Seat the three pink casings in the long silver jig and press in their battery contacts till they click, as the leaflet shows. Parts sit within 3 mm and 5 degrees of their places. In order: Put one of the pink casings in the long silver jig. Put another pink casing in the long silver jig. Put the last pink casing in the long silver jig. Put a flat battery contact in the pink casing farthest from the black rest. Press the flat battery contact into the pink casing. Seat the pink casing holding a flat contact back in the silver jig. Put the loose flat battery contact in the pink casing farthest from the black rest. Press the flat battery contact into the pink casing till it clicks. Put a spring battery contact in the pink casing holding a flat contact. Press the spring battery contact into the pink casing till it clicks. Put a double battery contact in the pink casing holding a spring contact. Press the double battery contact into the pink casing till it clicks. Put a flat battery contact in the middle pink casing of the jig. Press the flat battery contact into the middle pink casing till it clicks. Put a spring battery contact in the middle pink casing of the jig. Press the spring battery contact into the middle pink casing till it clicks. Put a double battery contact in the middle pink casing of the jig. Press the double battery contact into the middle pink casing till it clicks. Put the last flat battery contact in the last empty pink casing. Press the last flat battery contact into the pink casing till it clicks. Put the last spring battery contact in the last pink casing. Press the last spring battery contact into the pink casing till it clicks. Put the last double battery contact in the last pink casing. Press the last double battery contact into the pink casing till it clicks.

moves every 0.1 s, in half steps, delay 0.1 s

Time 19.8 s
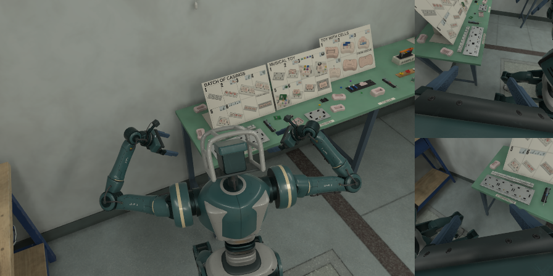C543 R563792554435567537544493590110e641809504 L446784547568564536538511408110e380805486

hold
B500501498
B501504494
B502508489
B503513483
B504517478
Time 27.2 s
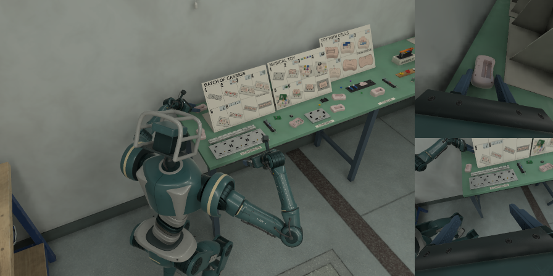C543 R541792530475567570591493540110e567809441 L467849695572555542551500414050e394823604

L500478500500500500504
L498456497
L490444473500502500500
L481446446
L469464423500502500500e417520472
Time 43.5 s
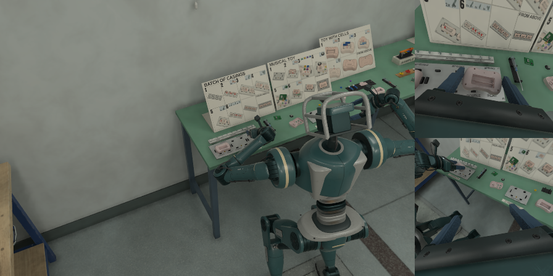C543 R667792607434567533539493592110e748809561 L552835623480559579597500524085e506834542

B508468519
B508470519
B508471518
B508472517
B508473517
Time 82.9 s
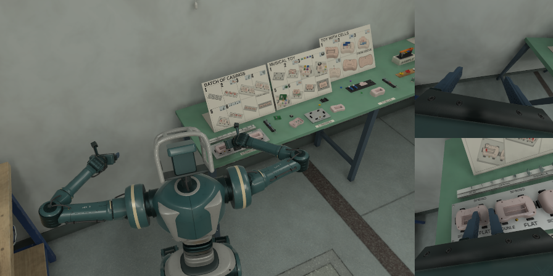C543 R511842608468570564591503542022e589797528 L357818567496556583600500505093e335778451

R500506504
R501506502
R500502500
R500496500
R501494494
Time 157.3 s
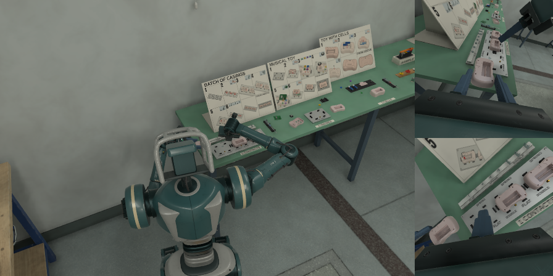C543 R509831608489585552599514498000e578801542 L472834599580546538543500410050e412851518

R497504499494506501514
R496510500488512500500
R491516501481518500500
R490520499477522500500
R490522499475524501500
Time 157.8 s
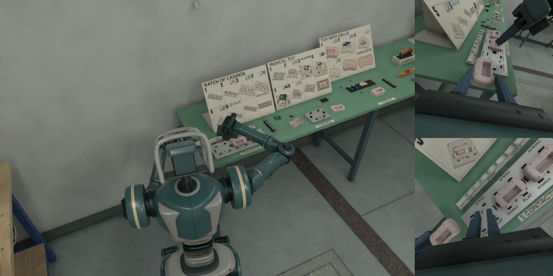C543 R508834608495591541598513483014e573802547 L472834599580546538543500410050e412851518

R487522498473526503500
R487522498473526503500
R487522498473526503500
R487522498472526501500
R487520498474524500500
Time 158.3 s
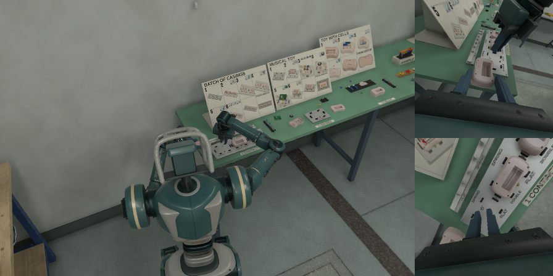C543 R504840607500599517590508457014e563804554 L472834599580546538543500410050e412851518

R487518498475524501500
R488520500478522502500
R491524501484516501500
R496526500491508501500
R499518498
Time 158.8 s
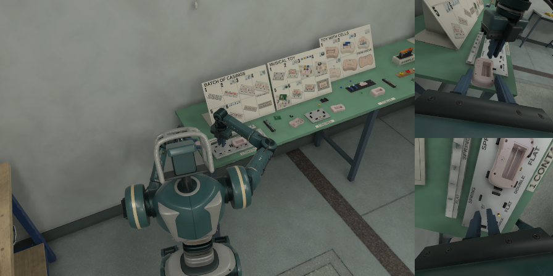C543 R501846607500600499581499442014e556806558 L472834599580546538543500410050e412851518

hold
hold
hold
R499506503
R500512504
R501512502
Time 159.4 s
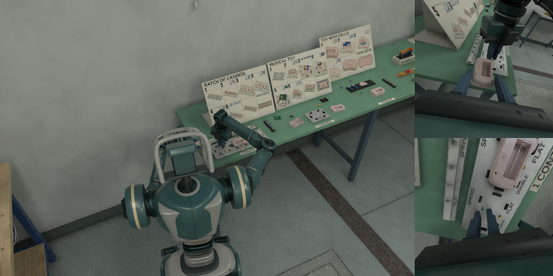C543 R501848607500600499581500442014e556807557 L472834599580546538543500410050e412851518

R501510502
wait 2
R500504500
hold
R500504500498500501495
hold
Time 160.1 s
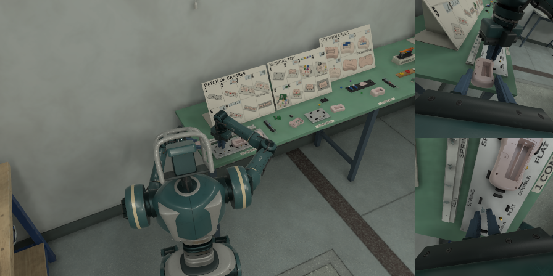C543 R501849608500600499581500442014e556807557 L472834599580546538543500410050e412851518

hold
hold
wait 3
R500504500500494500500
R500504500500484500500
R500504500500476500500
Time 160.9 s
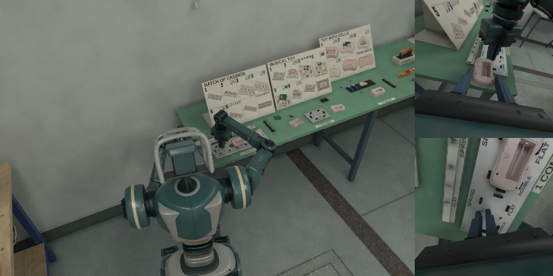C543 R501849608499600499582500443009e556807557 L472834599580546538543500410050e412851518

R500504500500472500500
R500504500500470500500
R499504503500470500500
R499504503500470500500
R500504500500470500500
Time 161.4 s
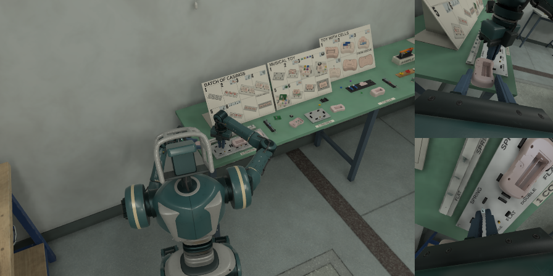C543 R501849608500600499595500468009e556807558 L472834599580546538543500410050e412851518

R500504500498468501500
R498504501498468501500
R498504501500470500500
R499504503500470500500
R499504503500468500500
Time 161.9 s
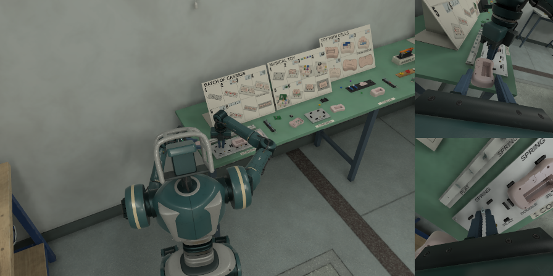C543 R501849608500600499600500494009e555806558 L472834599580546538543500410050e412851518

R498504501500468500500
R500504500500470500500
R500504500500470500500
R499504503500472500500
R498504504498478501500
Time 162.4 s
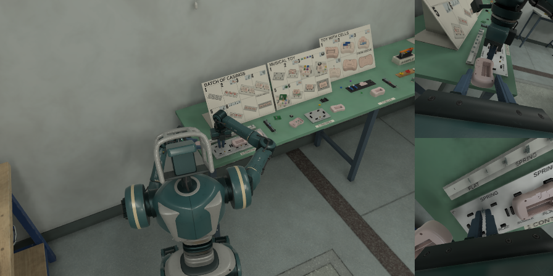C543 R501849609501600499597499523009e555805558 L472834599580546538543500410050e412851518

R497504507498484501500
R494504513500488500500
R492504517500492500500
R493504516500492500500
R494504513500492500500
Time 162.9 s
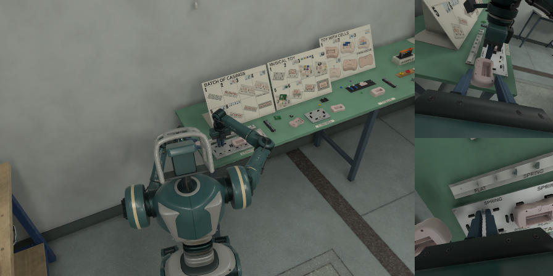C543 R500849611501600498593500536009e553805559 L472834599580546538543500410050e412851518

R495504510500494500500
R497504507500496500500
hold
hold
R499504506
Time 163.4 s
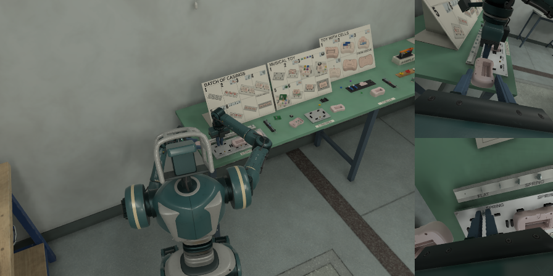C543 R499849613501600499591500541009e551805560 L472834599580546538543500410050e412851518

R496504509
R495504510
R495504510
R496504509
R496504509
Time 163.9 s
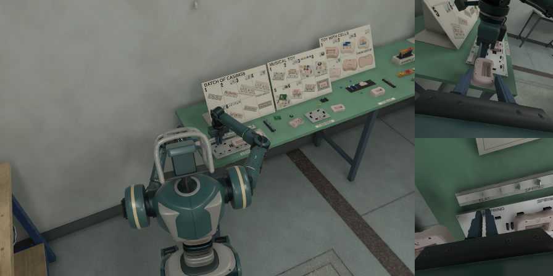C543 R498849615501600498591500541008e548804561 L472834599580546538543500410050e412851518

hold
R499504503
hold
R500500500
hold
hold
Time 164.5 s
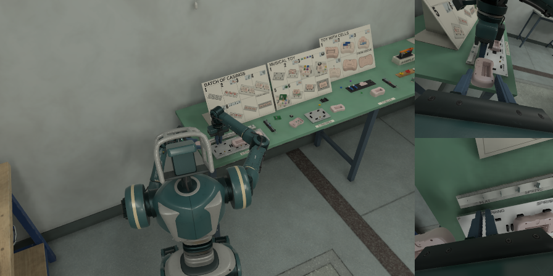C543 R498849616501600498591500541008e547804562 L472834599580546538543500410050e412851518

hold
hold
R503496493497500499500
R506492487496500498500
R509492480493500497500
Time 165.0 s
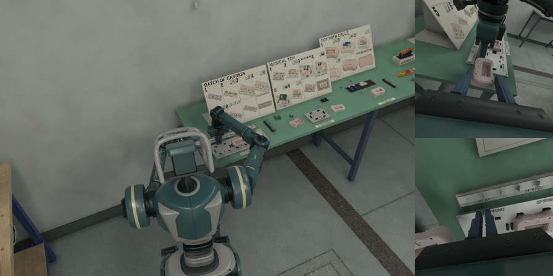C543 R498848615502600497591500541008e548804562 L472834599580546538543500410050e412851518

R510496478493500497500
R507500484496500498500
hold
hold
hold
R500500500500500500492
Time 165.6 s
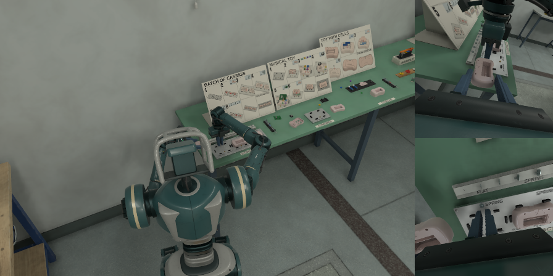C543 R500848611504600494591499541008e550804561 L472834599580546538543500410050e412851518

hold
hold
hold
R498502501
R498506501
R498508501
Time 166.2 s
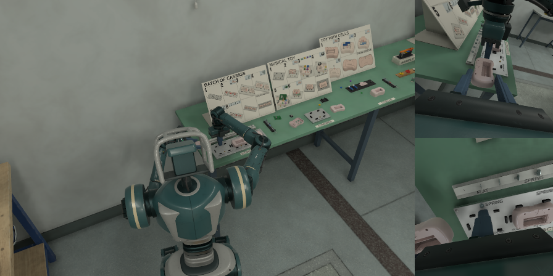C543 R499848612503600494591499541000e549804561 L472834599580546538543500410050e412851518

R499506503
R498504504
R497502507
R495502508
R497502507
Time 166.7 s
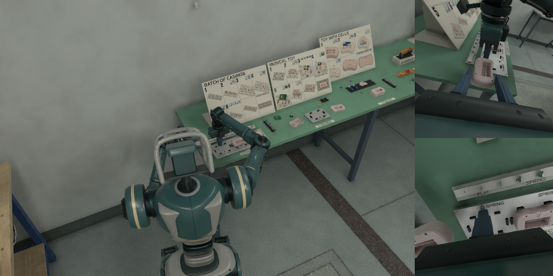C543 R499849612504600494591499541000e548804561 L472834599580546538543500410050e412851518

R499502506
hold
hold
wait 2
R500502500
R499502503
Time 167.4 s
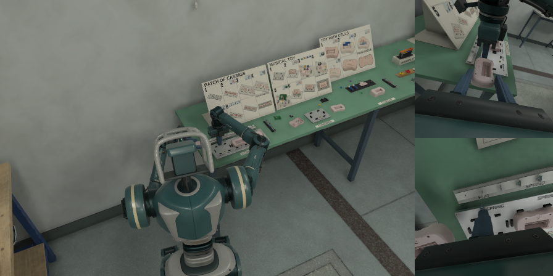C543 R499849613503600494591499541000e547804562 L472834599580546538543500410050e412851518

hold
hold
hold
hold
hold
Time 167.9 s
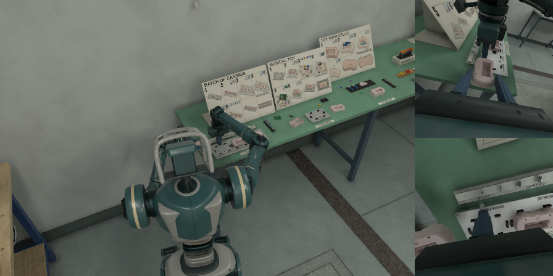C543 R499849614503600494591499541000e547804562 L472834599580546538543500410050e412851518

hold
hold
R500500500500492500536
R500496500500484500500
R500490500500476500500
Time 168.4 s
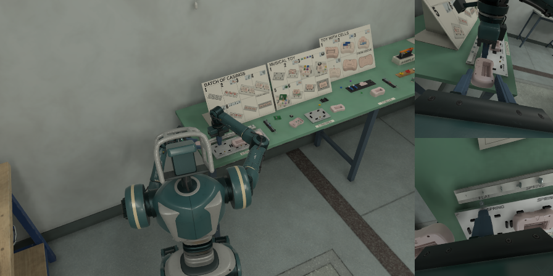C543 R499849614504600494589499546006e547804562 L472834599580546538543500410050e412851518

R500486500500470500500
R500484500500466500500
R500484500500464500500
R502484499500464500500
R502486499498466501500
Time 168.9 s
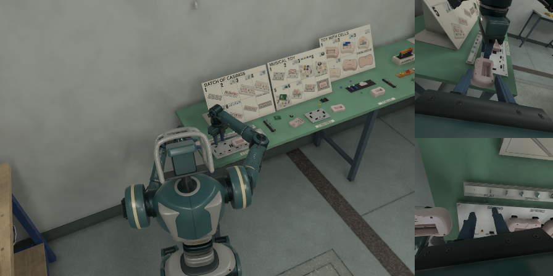C543 R499845614506600495572499569036e547802562 L472834599580546538543500410050e412851518

R501488502499466503500
R500490504501466502500
R499492510502464499500
R500498514500464500500
R501502516500466500500
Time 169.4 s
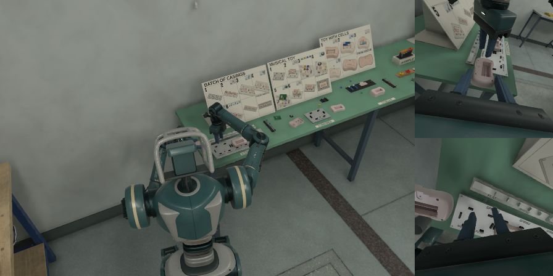C543 R499842615506600497542500591036e546799563 L472834599580546538543500410050e412851518

R501502516500466500500
R501500516501466502500
R501500516501464502500
R501500516500464500500
R499500517500466500500
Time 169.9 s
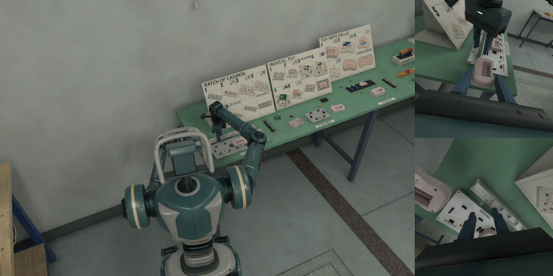C543 R499843620506600499509500600036e544798563 L472834599580546538543500410050e412851518

R501500516500466500500
R501502516501466502500
R499502517501466502500
R498500515502464499500 L504500500
R500500514502466499500 L523502502501502497500
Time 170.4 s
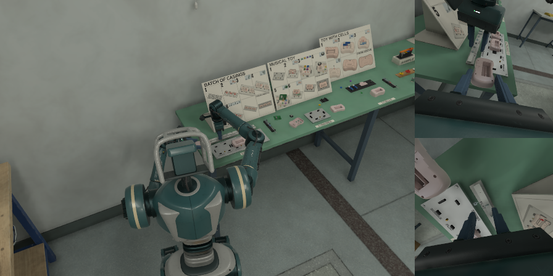C543 R499843624506600502476500597036e541797564 L472834599580546538543500410050e412851518

R501500513500470500500 L547502504501502494500e509496504
R502500511500478500500 L570502506503502493500e508492509
R500500507501486502500 L582504508505504492500e508488514
R500500504501492502500 L587506507504504491500e510484515
R500500500500498500500 L581510506502502492500e513484513
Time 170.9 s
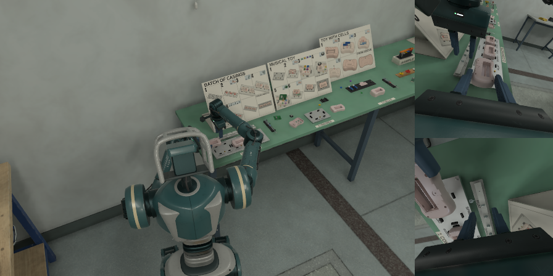C543 R499843627505600503459499591036e540797565 L488835601584540537540500408050e415849520

L554520504501502494500
L524528501
L507520500502500499500
hold
hold
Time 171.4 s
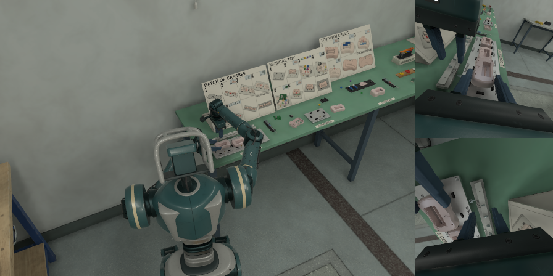C543 R499843627505600503458499591036e540797565 L499840601586537536539500408050e417848521

hold
L500516500
L499528498
L499528498
L500518500
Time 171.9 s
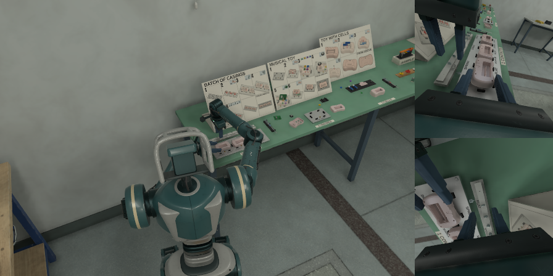C543 R499843627505600503459499591036e540797565 L499844601586537536539500408050e417849520

L500510500
hold
hold
L500500500500500500519
hold
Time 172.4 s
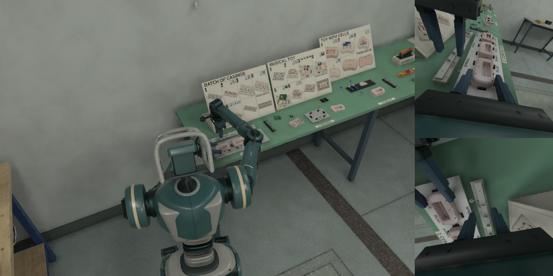C543 R499843627505600503459499591036e540797565 L499845601586537536539500408056e417849519

hold
hold
L499496498
L491480496
L480464494503502501500
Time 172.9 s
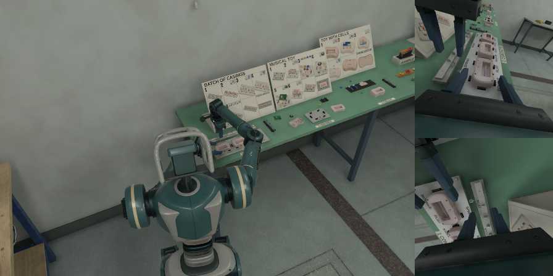C543 R499843627505600503459499591036e540797565 L498844601586537536539500408069e416849519

L464468492515506505500
L450482491526508507500
L445492492532510506500e459516483
L446498493535512507500e461516482
L448500492534512509500e459512483
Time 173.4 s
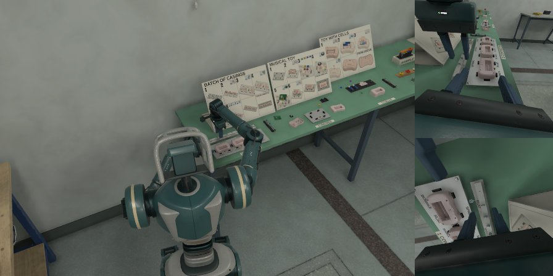C543 R499843627505600503459499591036e540797565 L485839599586533538531524408069e406852517

L446500493533512508500
L446500493535512507500
L449502494535512507500
L460504497533510508500
L472508501531510509500
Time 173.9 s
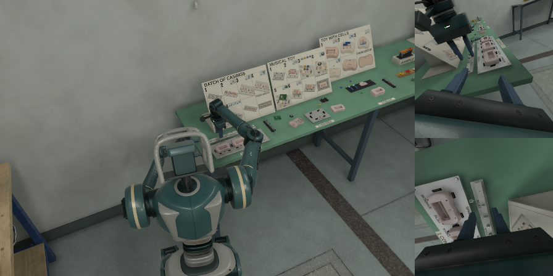C543 R499843627505600503459499591036e540797565 L472839597588527539521552417069e397854513

L483512503531508509500
L490514506530508507500
L494514506529508508500
R500502500 L495514508529508508500
R500508500 L496514505529508508500
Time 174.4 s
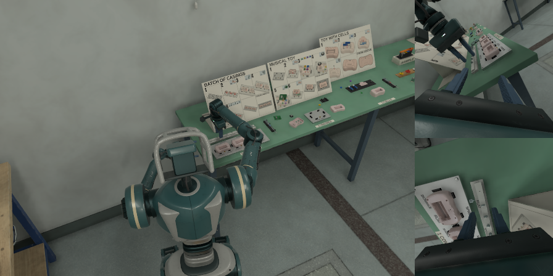C543 R499843627505600503459499591036e540797565 L468843598589522539509577437069e393855511

R499514498 L494514506529506508500
R499516498 L494514506529506508500e507506496
R499516498 L494514506528508506500
R499516498 L494514506528508506500
R500514500 L494512506529506508500
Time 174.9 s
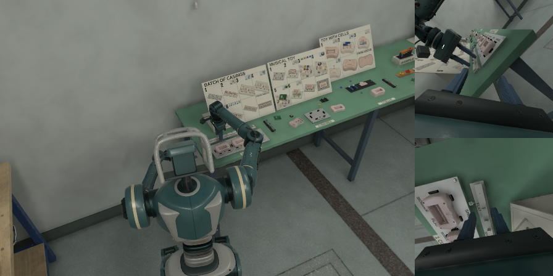C543 R499847626505600503458500591036e540798564 L467846600590518539500590457069e394855510

R500512500 L494512506529506508500
R500510500 L494514506529508508500
R500508500 L493514504529508508500
R500508500 L493512504528506506500
R500508500 L496510505522506505500
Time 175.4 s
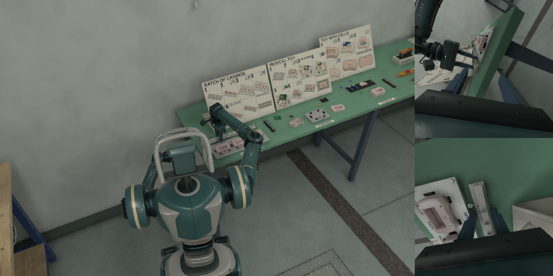C543 R499850626505600503459499591036e540800564 L465850601592514537491599486069e395856510

R500508500 L498508504515504505500
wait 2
L500500500500500500500
hold
R500500500503500501500
R499502498
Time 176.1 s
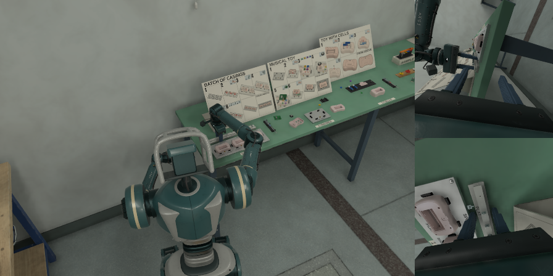C543 R499851626505600503459499591036e541800564 L465851602592513537489599493069e395856510

R500506496
R498506497
R499504498
R496504498
R492504495
R487504494
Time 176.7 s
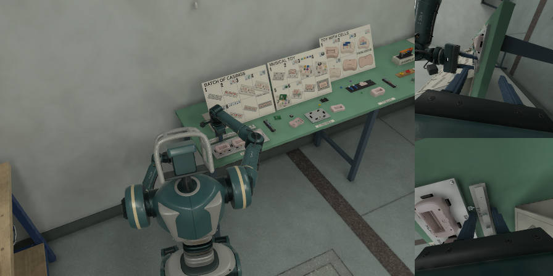C543 R498851626505600504459498591036e542801564 L465851602592513537489599493069e395855510

R487504494
R487504494
R487504494
R485504495
R485504495
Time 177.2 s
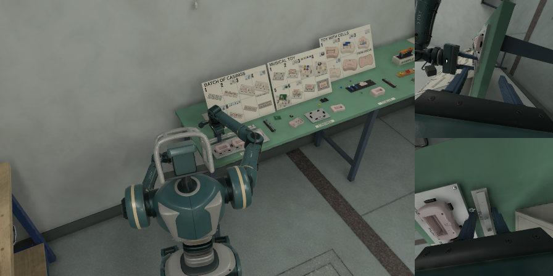C543 R496851625505600504459498591036e541801564 L465851602592513537489599493069e395856510

hold
hold
hold
hold
R493504497
R491504496
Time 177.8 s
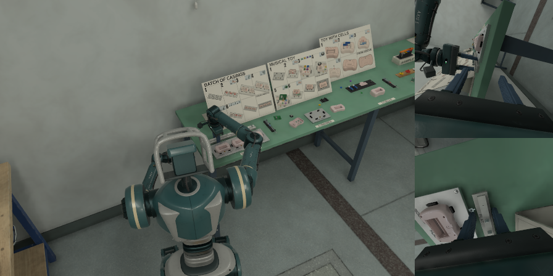C543 R495851624505600504458499591036e540801564 L465851602592513537489599493069e395856510

R488504496
R485504495
R485504495
R485504495
R487504494
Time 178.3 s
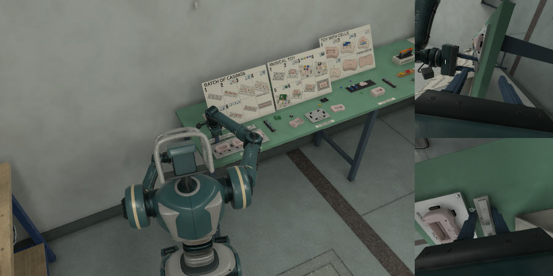C543 R493851623505600504458499591036e539801564 L465851602592513537489599493069e395856510

R488504496
hold
hold
hold
hold
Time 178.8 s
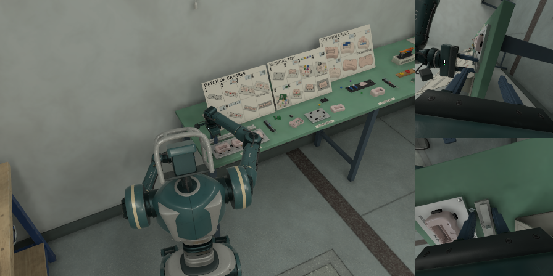C543 R491851623505600504458499591036e539801565 L465851602592513537489599493069e395856510

hold
hold
hold
hold
R491504496
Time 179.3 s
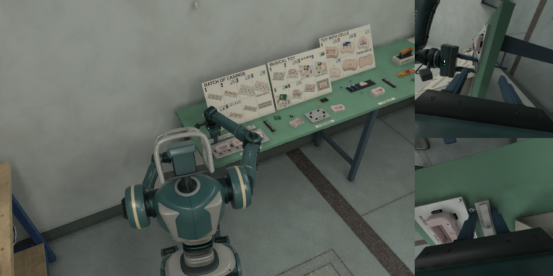C543 R491851623505600504458499591036e539801565 L465851602592513537489599493069e395856510

R484504493
R481504493
R480504491
R479504492
R479504492
